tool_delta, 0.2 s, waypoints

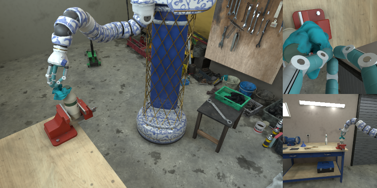R -403 495 734, -23 87 -44, -97 -25 0, 5, tips 0 -3 148, 11 8 148, -10 10 147. Camera 779, 0 60 80, 100 0 0

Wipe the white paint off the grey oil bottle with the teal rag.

R500501500500501500531t500530479i467479471m531477473
